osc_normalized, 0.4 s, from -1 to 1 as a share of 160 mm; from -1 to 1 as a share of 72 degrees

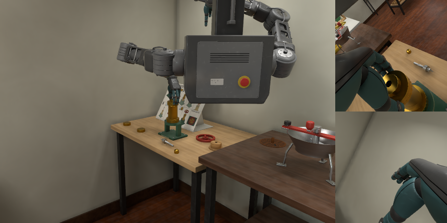R 517 14 694, 52 1 -85, 84 -19 51, 96, tips 15 -12 123, 21 106 124, 4 106 125, -13 107 122. L 455 209 219, 0 0 -100, 94 34 0, 61, tips 15 -9 125, 23 -85 125, 5 -85 125, -10 -43 55. Base. Camera -1128 220 564, 97 1 -25, 1 -100 0

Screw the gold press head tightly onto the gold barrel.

[0.000, 0.000, 0.000, 0.000, 0.000, 0.000, -1.00, 0.000, 0.000, 0.000, 0.000, 0.000, 0.000, 0.000, 0.000, 0.000, 0.000, 0.000, 0.000, -0.003, -0.004, 0.006, 0.000, 0.000, -0.627, 0.04, -0.004, 0.007, 0.001, 0.000, 0.000, 0.000, 0.000, 0.000, 0.000, 0.000, 0.000, 0.000, 0.000, 0.000, 0.000]
